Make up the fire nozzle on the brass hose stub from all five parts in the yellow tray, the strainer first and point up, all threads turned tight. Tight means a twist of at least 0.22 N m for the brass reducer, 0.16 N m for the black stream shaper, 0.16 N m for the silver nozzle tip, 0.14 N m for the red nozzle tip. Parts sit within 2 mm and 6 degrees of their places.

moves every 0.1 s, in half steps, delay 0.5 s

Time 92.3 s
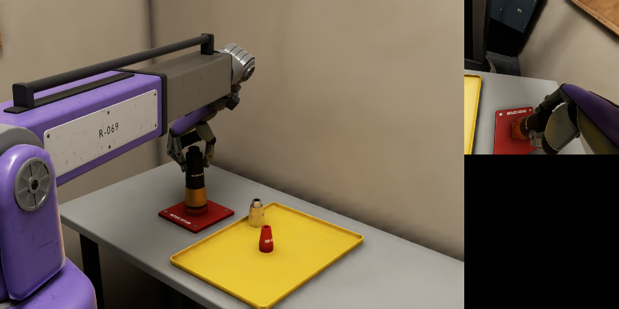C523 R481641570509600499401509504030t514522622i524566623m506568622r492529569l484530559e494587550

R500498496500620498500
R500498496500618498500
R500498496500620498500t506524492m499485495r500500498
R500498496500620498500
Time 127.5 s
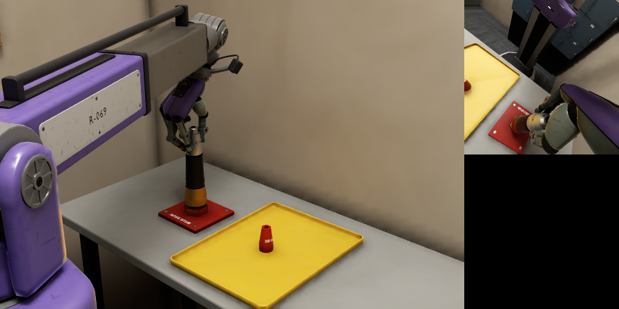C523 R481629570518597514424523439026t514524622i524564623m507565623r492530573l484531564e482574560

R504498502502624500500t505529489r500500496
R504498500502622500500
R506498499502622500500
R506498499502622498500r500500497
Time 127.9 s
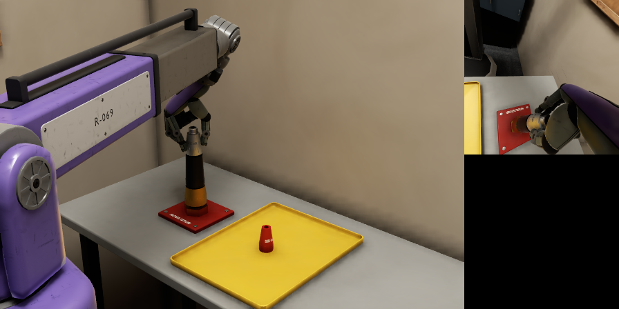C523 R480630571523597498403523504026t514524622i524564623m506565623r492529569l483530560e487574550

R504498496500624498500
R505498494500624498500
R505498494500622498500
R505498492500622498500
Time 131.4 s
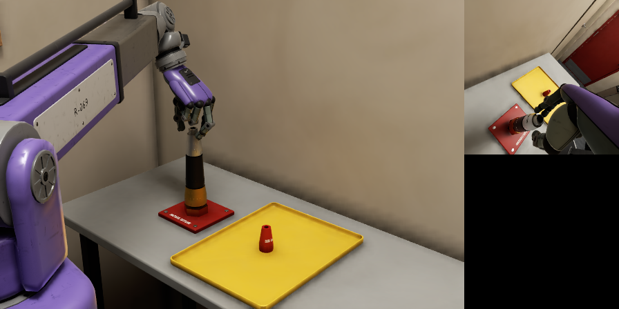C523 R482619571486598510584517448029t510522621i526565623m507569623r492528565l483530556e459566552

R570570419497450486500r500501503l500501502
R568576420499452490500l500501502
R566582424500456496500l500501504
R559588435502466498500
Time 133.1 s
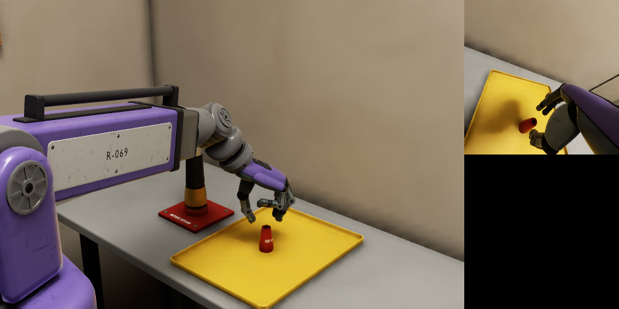C523 R517653533499600500597501525036t515522622i524573623m506573623r492531578l482532570e480597500

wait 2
R502514498
R502530498
R502542498
R500542498
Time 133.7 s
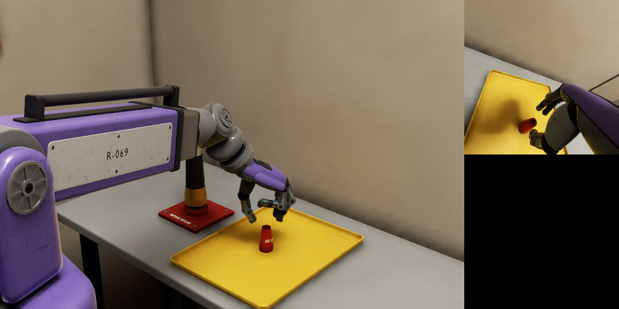C523 R518653533499600500597501525036t515522622i524573623m506573623r492531578l482532570e481597500

R500542498
R500538498
R500524498
hold
hold
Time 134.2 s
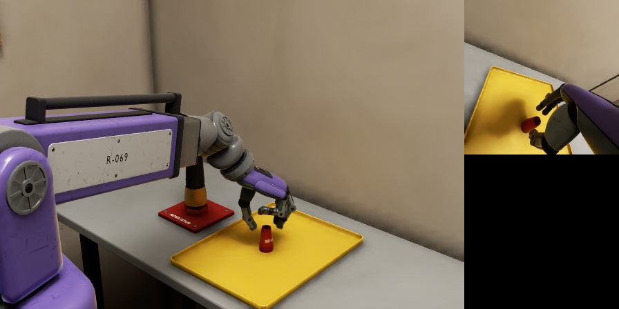C523 R518658533499600500597501525036t515522622i524573623m506573623r492531578l482532570e481601501

hold
Rt500502500i500495500m500497500
Rt500504500i500493500m500496500
Rm500496500
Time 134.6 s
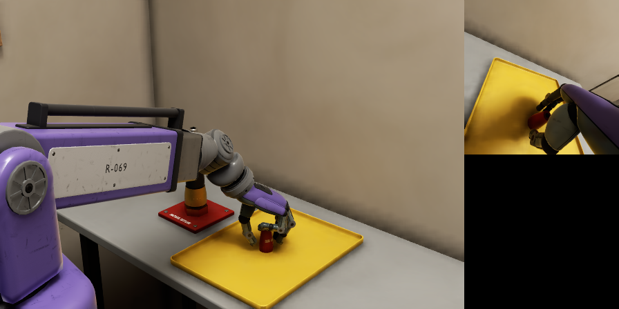C523 R518666533499600500597501525036t515522622i524573623m506573623r492531578l482532570e481607501

Rt500504500i500493499m500496500
Rt500503500i500493499m500496500
Rt500503500m500496500
Rt500499500i500501500m500496500
Rm500496500
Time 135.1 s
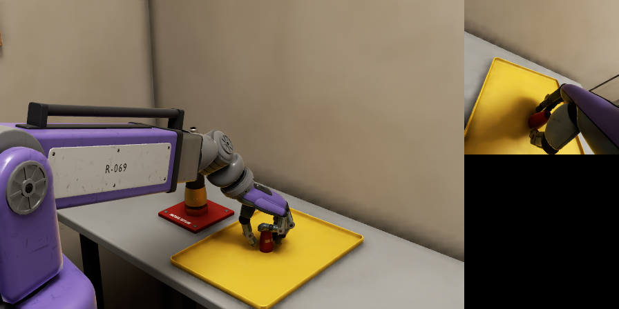C523 R518666533499600500597501525030t515524622i524568623m506571623r492531578l482532570e481607501

Ri499502500m500496500
Rt500501500m500499500
Rt501507499i499497500m500498499r500500498l500500499
Rt501510498i499496499m500498498r500499496l501499496
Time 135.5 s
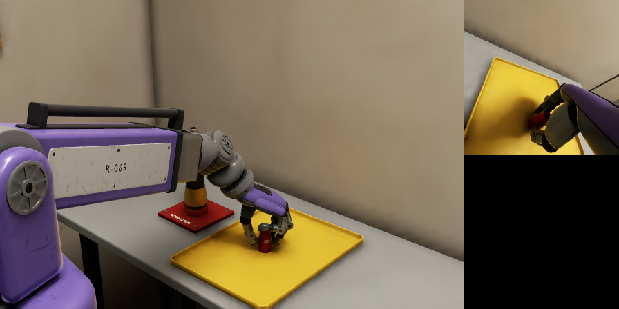C523 R518666533499600500597501525022t515527622i524563623m506566623r492531578l482532570e481607501

R500484498500492498500m500497498
R500456498500478498500t500509498i500496499m500495498r500499496l502499496
R498424502500460500500t500510497i500494499m500493498r500499496l501500496
R491396509500440500500t500512497i499493499r500499496l501500496
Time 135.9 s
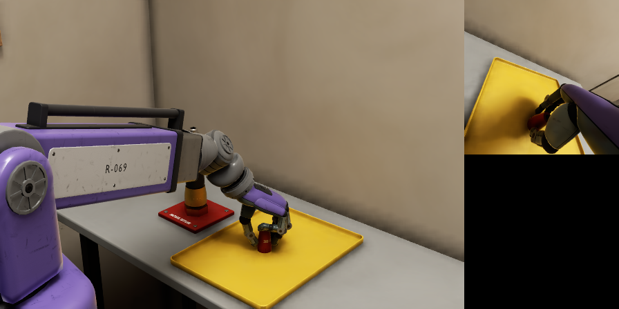C523 R518666533499600500597501525024t515525622i524565623m506564623r492531578l482532570e481607501

R482388518500426500500m499492498r500499496l501499496
R475394526502420500500t501515495i499493498m499492497r500499496l501500496
R469404533502418502500t502516494i499492498m499491496r500499496
R464412539502418502500t502518494r500499496l500500497
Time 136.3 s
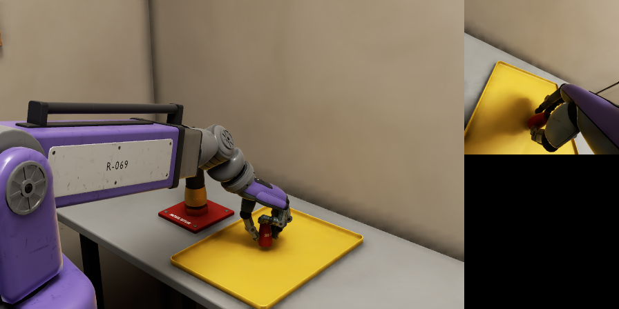C523 R518660533500600500594500534020t515528622i524563623m507564622r492530574l483531565e481605500

R457418544502420502500t502517494r500499496l500500498
R455424548502420502500r500500496
R453430552502418502500
R450434555502418502500
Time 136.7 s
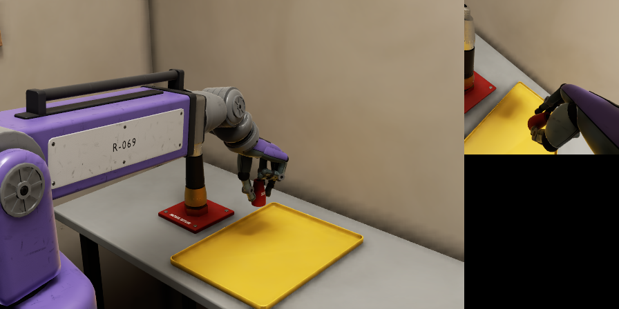C523 R514639537500600499565500576019t515528622i524562623m506563623r492529570l484531560e484588493

R444436559502418502500
R440438562502418502500r500501497
R435446568502420502500
R428456575500422504500
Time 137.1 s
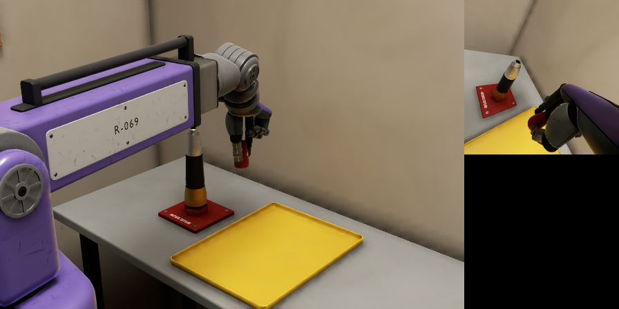C523 R506625545500600499522501597019t515529621i524563623m506563622r492528566l483531557e490575497

R435482566500432504500
R457516544500448502500
R478532522500468502500
R491522507500486502500
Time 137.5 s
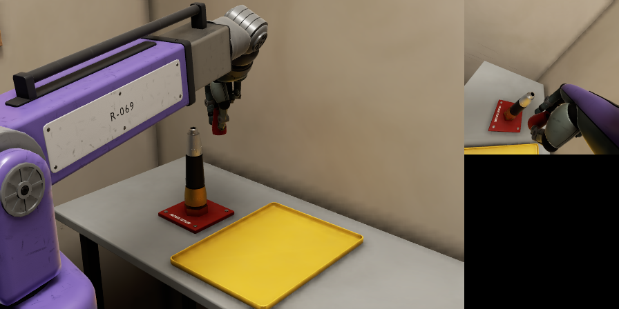C523 R494611559501600500460500592019t515529621i524563623m506563622r492529565l483531557e494564511

hold
Rt501511497i499494499m500494498
hold
hold
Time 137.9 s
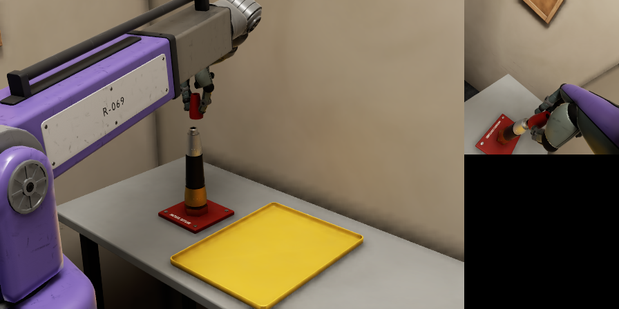C523 R483610570500600500425500567019t515529621i524563623m506563622r492529564l483531556e494561531

R498502498
R496506496
R494510495
R496510498
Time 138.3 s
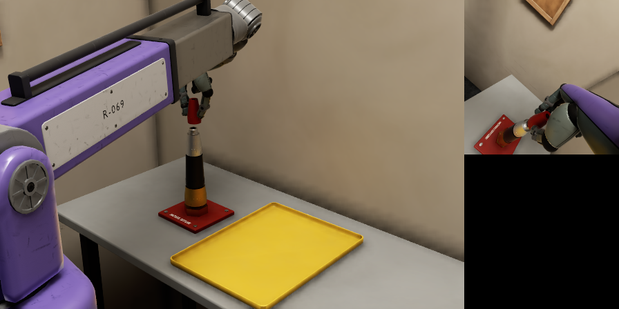C523 R482612571500600500423500564019t515529622i524563623m506563623r492529564l483531556e495564533

R498510498
R500508498
R500508496
R500508498
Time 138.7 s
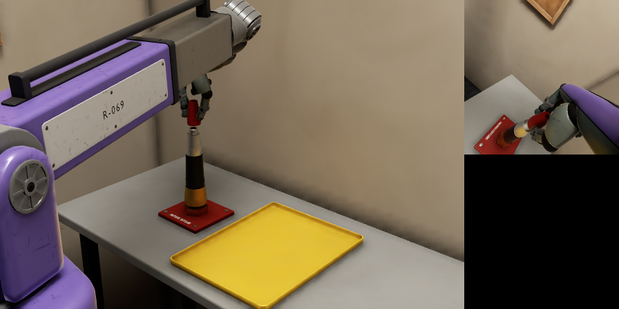C523 R482613571499600500423500564019t515528622i524562623m506563623r492529564l483531556e495564533

Rt501513496
R500496496t501516495i499493498m500492497
hold
hold
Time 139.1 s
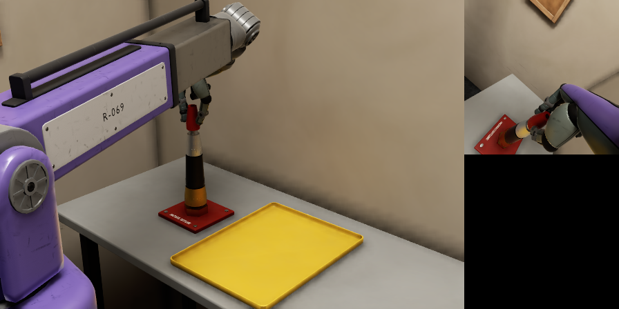C523 R481616571499600500423500564019t515528622i524562623m506563623r492529564l483531556e494566533

hold
hold
hold
R500498498500526500500t501511497i499494499m500494498
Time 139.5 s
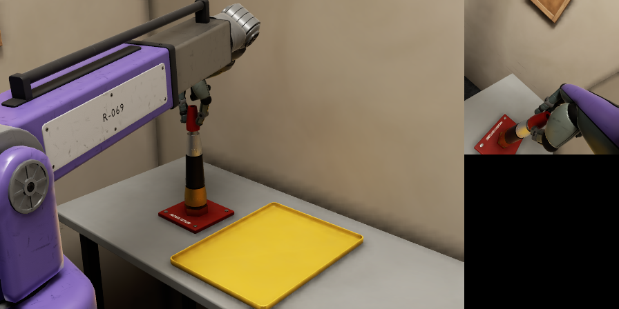C523 R481616571500600500423500564019t515529622i524562623m506563623r492529564l483531556e494567533

R500498498500556500500
R500498498500586500500t501512496i498493498
R500500498500602500500t502514495i498492498m499492497
R500500498500612498500t503516495m499491497
R500498498500614498500t503517494i499491497m499491496
R500498498500614498500
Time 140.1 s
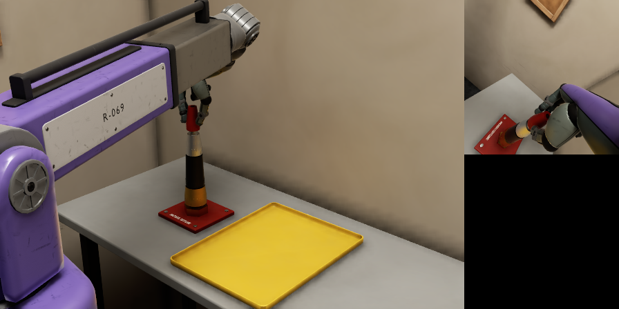C523 R481616571499600500427500568019t515529622i524563623m506563623r492529564l483531556e493567532

R500500498500614498500i499491498
R500498498500614498500
R500498498500614498500
R500498498498616496500
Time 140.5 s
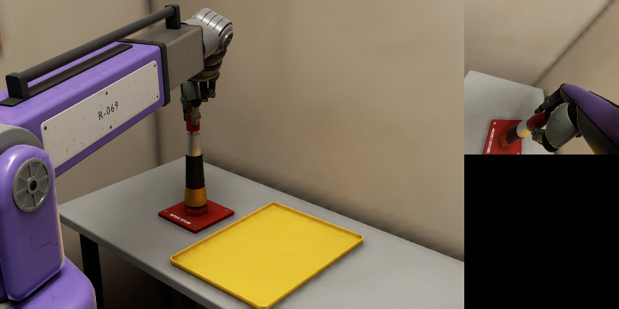C523 R481616571499600499484501599019t514529621i523563623m506564623r492529564l483531556e480567521

R500500496498616498500
R500500498498616498500
R502498496498614498500
R500498498496614500500
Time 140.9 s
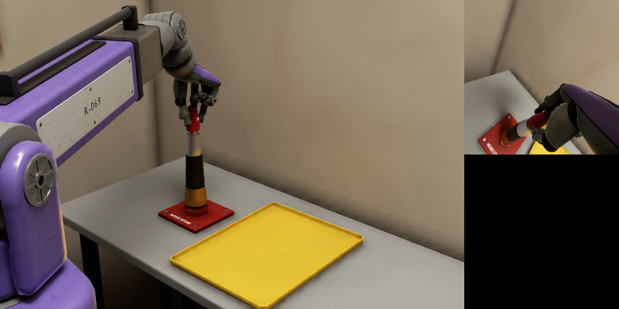C523 R481616571498600500559501581019t515529621i524563623m506564623r492529564l483531556e463567522

R500500498496612502500
R500498498496596500500
R500498496496576500500t502516495i498490497m500491497
R500498496498546502500
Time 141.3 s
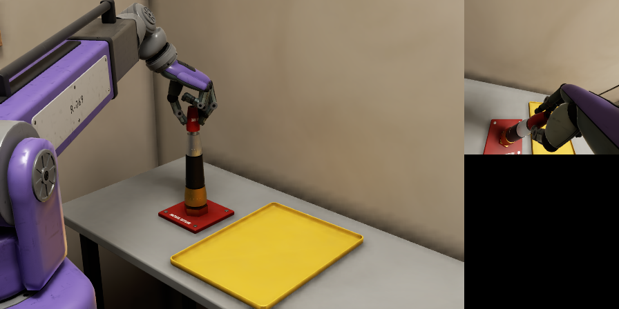C523 R482616571499600501599501513019t515529621i524563623m506563622r492529564l483531556e452567538

hold
Rt502511497i498494499m500495498
hold
hold
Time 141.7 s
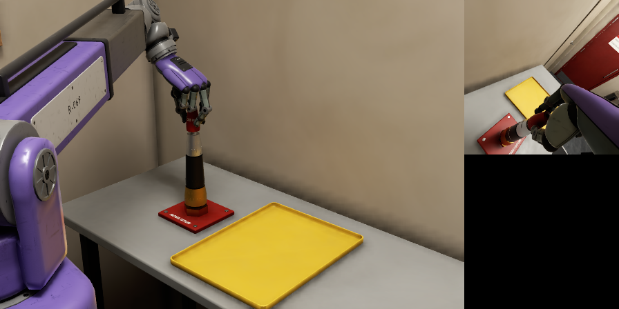C523 R482616571500600501582501443019t515529621i524563623m506563622r492529564l483531556e453567558

Rt501506498i500496499m500497499r500500499
R498500498500494500500t499500500i501500500m500499500r500500501l500500501
R498500498500472500500m500501500r499500500l499500500
R500500498500446500500t500499500i500501500r500500499l501500500
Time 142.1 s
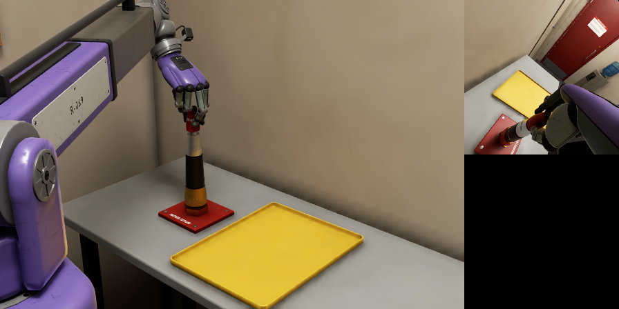C523 R482616571499600500569501427019t515528622i524562623m506563623r492529564l483531556e457567563

R500500500500418504500i500501500m500501500r500500499l501500500
R502500500499398506500t500499500i500502500m500502500l501500500
R500500500497386508500t500495500i500506500m500506500r500500501l500500501
R500498500497384508500t500494500i499509499m500510500r500500505l499500505
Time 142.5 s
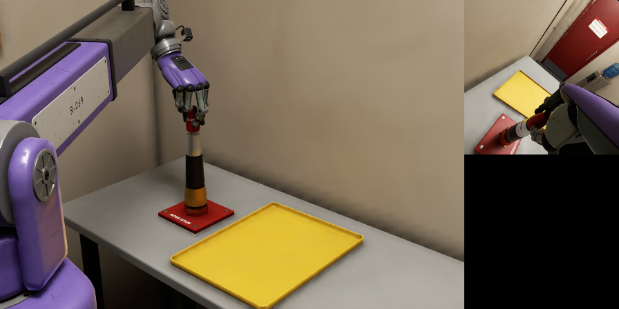C523 R482616571499600500571501430021t515527622i524563623m506563623r493529565l483531557e456567563

R500498500495384506500t500496500i499507500m500507500r499501510
R500498500496384504500t500499500l500501509
R498500498494384503500r499502508l500501507
R498498498494386501500l500501507
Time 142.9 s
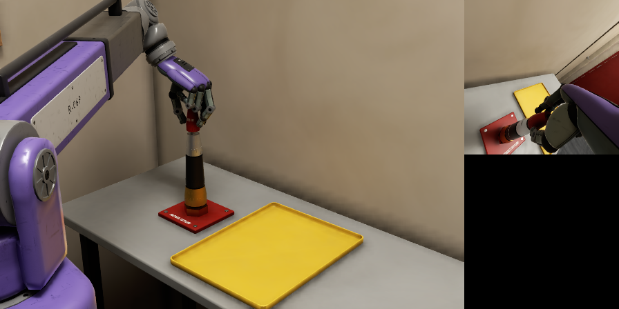C523 R482617571496600497598503481024t515526622i524565623m506566623r493529564l483531556e452567551

R498498498494386499500
R498500498494384499500r500501501l500501504
R498500498496384498500
R498500496498386498500
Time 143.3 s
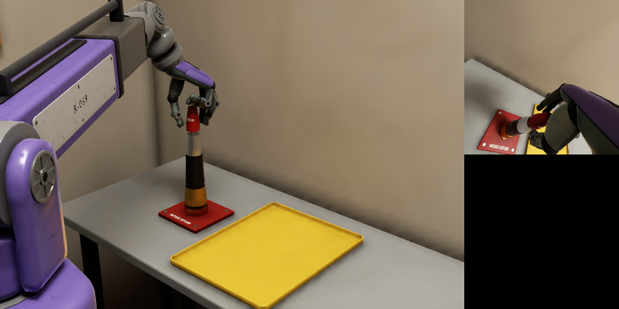C523 R481617571497599489581508557037t515521622i523573623m506574623r492530574l483531564e456566534

R499498494500386500500
R501500494500384500500
R501500494502384502500
R501500494500386502500
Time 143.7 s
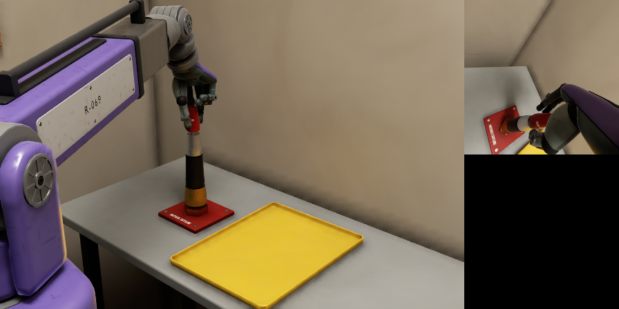C523 R481617571509599485516513598037t515522622i523573623m506574623r491531578l482532569e467565527

R503498494500384502500
R503500494500388502500
R503500494500402502500
R503498494498424502500
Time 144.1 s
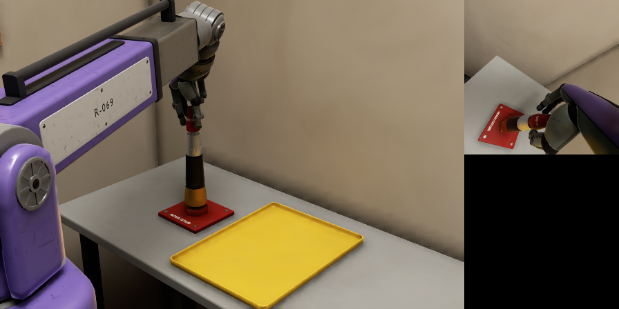C523 R481617571519598496441515580037t515522622i523573623m506574623r491532578l482532570e480565529

R502498496498456502500
R502498498498482502500
R500498498
R500498498500500500500
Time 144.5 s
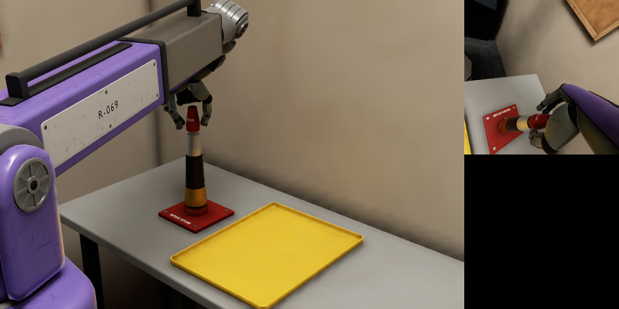C523 R481618571516598511402514515037t515522622i523573623m506574623r491532578l482532570e490565540

hold
hold
Rt500504500i500495500m500496500
Rt500505500i500493500m500495500
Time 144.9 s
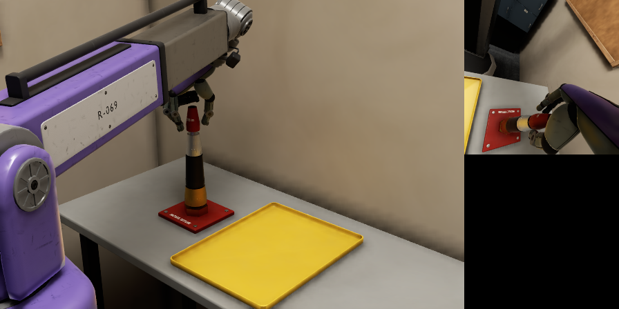C523 R481618570511598514402513488037t515522622i523573623m506574623r491532578l482532570e492566547

Rt500505500i500493500m500495500
Rt500504500i500493500m500495500
Rt500501500i500493499m500495500
Rt500499500i500497500m500495500
Ri500499500m500495500
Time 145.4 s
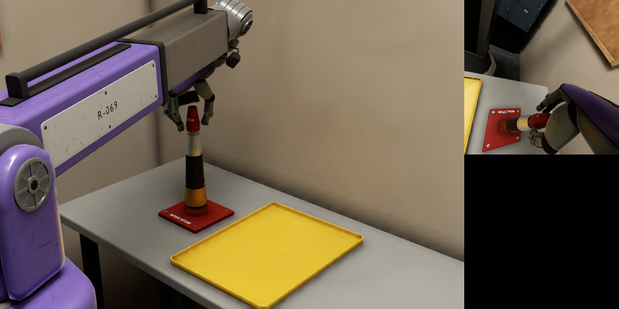C523 R481618571512598514402513488033t515523622i523571623m506572623r491532578l482532570e492566547

Rt500502500i500499500m500499500
Rt501509498i499495499m500497499r500499499
Rt501514496i499492498m500494497r500499496l501499496
R500498498500514500500t501514496m500493497
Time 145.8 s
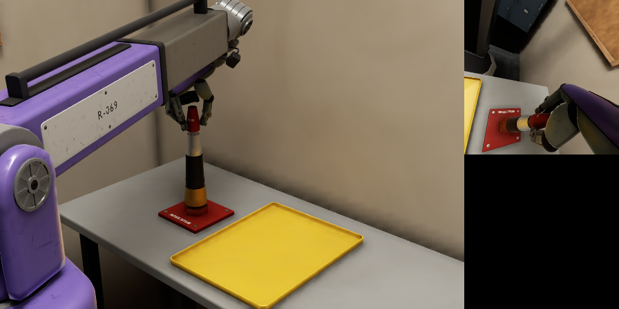C523 R481618571512598514402513488024t515525622i524564623m506565623r491532578l482532570e492566547

R498498498500540500500i499491498m500492497r500499496l502499496
R498496500500570500500t501514496r500499496l501499496
R498496500500594500500r500499496l501499496
R500498502500608498500t502515495r500499496l501499496
R500498502500616498500t502517495i498491498m499491497r500499496l501500496
R500498502502616498500t503519494i498490498m499490496r500499496
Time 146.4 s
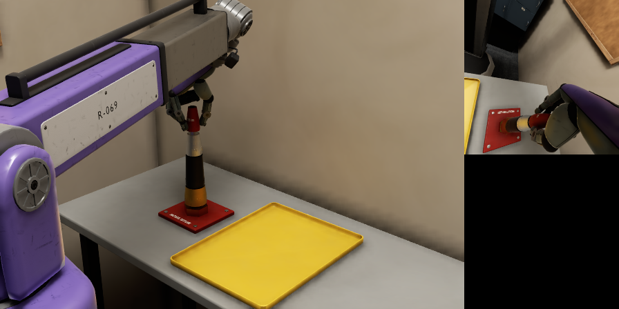C523 R481618571512598513401513494021t515527622i524564623m506564623r492531575l483531566e492566547

R502498500502614498500r500499496l500500498
R504498500502614498500m500490496r500499496l500500498
R504498500500614498500r500500496
R504498500500616498500
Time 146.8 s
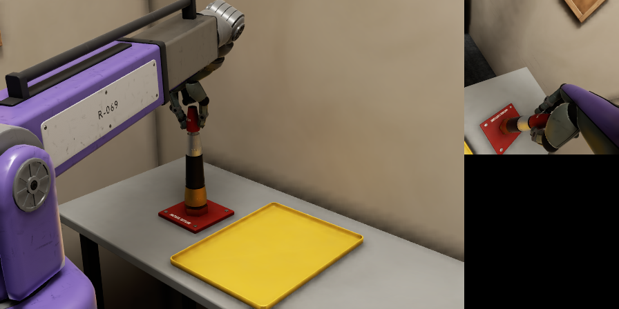C523 R481618571518598501418514556021t515527622i524563623m506564623r492530571l484530562e488566536

R504498498500616498500
R504498496500614498500r500500497l500501500
R504498496498614498500
R504498496498614498500
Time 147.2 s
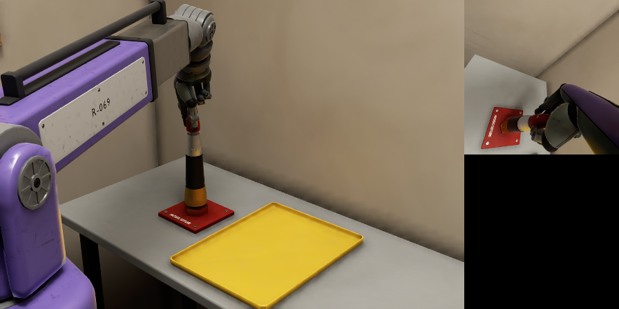C523 R481618571513598488483514598021t515528622i524563623m506564623r492528567l483530558e476566527

R505498494498616498500
R505498494496616498500
R503498492496616500500
R503498492496614500500
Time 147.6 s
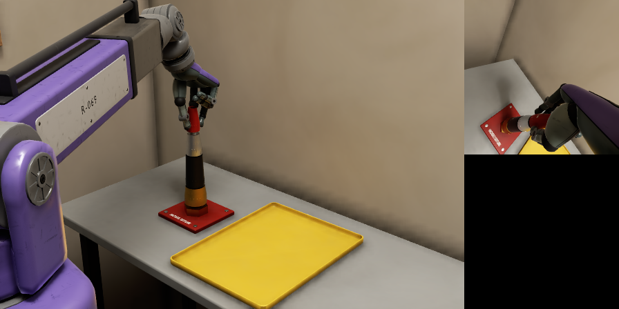C523 R482618572500598482558514580020t515528622i524563623m506564623r492529565l483531557e464566530

R501498492498614500500
R501498492498606500500
R499498494498588502500
R498496496498560502500
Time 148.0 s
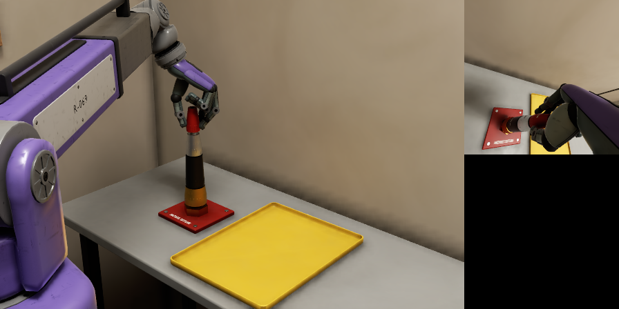C523 R482618571487598487598515513020t516528622i524562623m506564623r492529564l483531557e457566543

R498496496498528502500
Rt500519494
hold
hold
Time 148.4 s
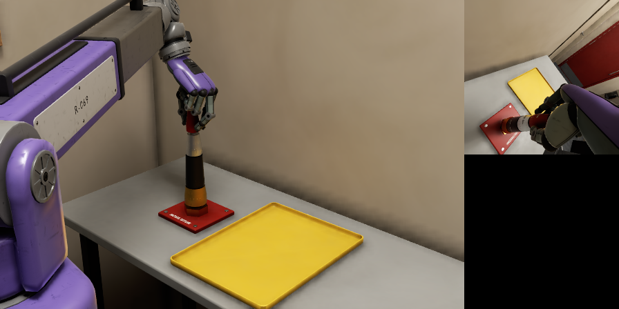C523 R482618571482598499580514442020t516527622i524562623m506563623r492529564l483531557e461566558

R498498496500500500500
hold
hold
hold
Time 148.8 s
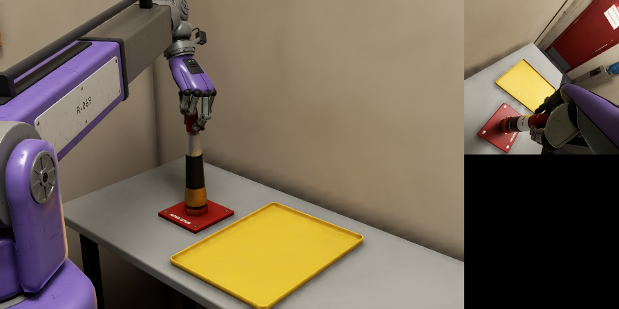C523 R482618571481598502567514427020t516528622i524562623m506563623r492529564l483531557e465566563

R498496498t500512497i499494499m500495498
R498496498502492500500t500502500i500499500m500499500r500500499
R498498498502470500500t500499500i500501500m500501500r500500501
R498498500502444500500r499500500
R498498502500416500500t500499499i500501500m500501499r500500499
R498498502502396500500m500501500r500500499
R498496502502386500500t500496500i500503500m500504500
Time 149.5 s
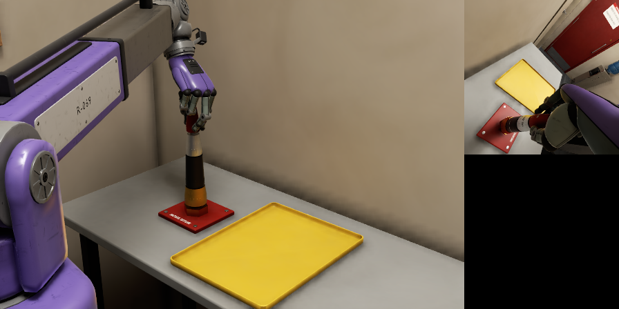C523 R482618571482598501567514427021t516527622i524562623m506563623r492529564l483531557e465566563

R498496502502382500500t499494500i499510499m500509500r500500503l499501504
R496498502502382498500t499496500i499511499m500507500l500500508
R496498500504382498500t499499500i500506499r499502509l500500510
R496496498504384498500i500501500l500500506
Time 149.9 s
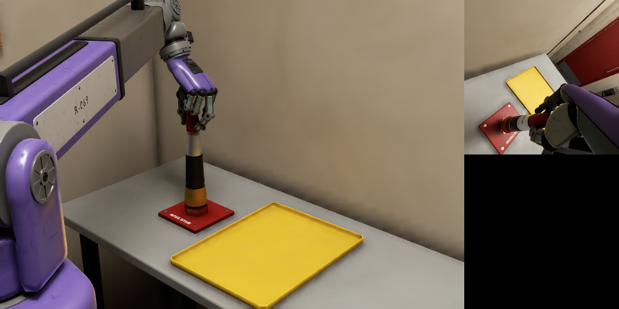C523 R482618571481598495587514453024t516526622i524565623m506565623r492529565l483531557e461566558

R496496498504384498500i500498500r499501505l500501504
R498496496502384500500r500501503l500501502
R498498496502384500500r500501503l500501502
R498498496504384500500i500499500l500501502
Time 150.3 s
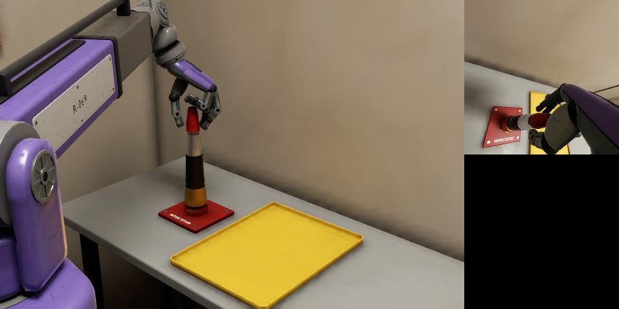C523 R482618571489598483594516529037t516521622i523573623m506572623r492529567l482532560e457566543

R499498494504384500500l500500504
R501496494504382500500r500500501l500500503
R501496494504384500500l500500501
R503498494502384502500l500500501
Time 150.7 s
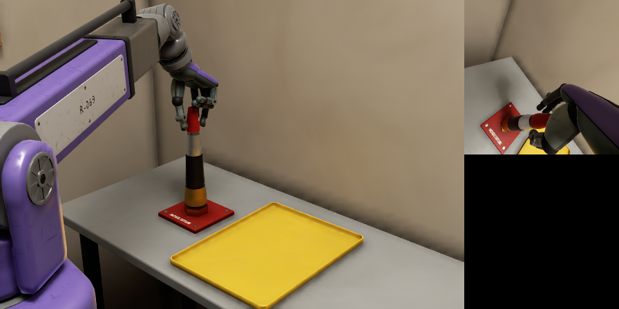C523 R481618571504598481545516588037t515522622i524574623m506573623r491530575l482532567e464566530

R503498494502384502500
R505498494502384500500
R503498494502386500500
R502498496500402502500
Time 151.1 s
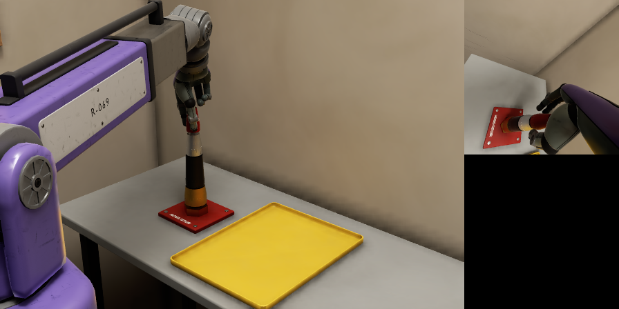C523 R481618571516598490468515594036t515522622i524573623m506573623r491531578l482532570e476566527

R504498496500422502500
R502498498500454500500
hold
R500498498500496500500
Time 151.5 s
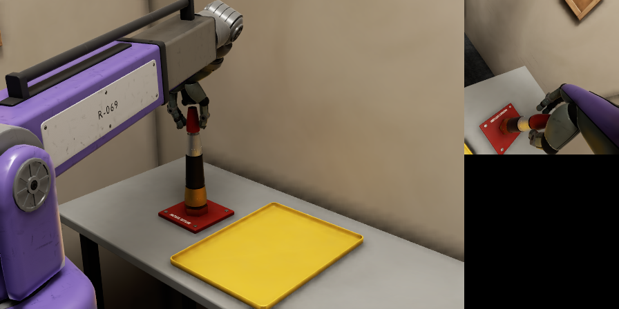C523 R481618570518598505410514542036t515522622i524573623m506573623r491531578l482532571e488566536

hold
hold
Rt500504500i500498500m500496500
Rt500505500i500497500m500495500
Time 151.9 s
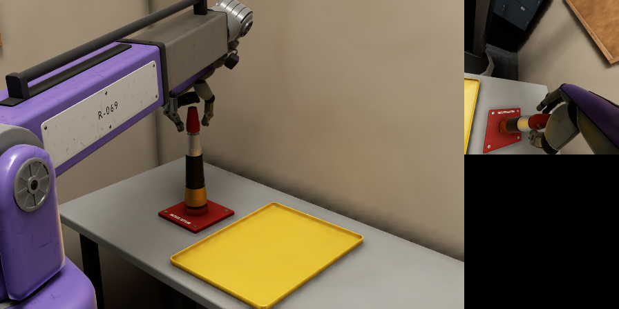C523 R481618570512598514401513490036t515522622i523573623m506573623r491531578l482532571e492566547

Rt500505500m500495500
Rt500505500i500497500m500495500
Rt500504500i500497500m500495500
Rt500499500i500497500m500495500
Ri500497501m501500500
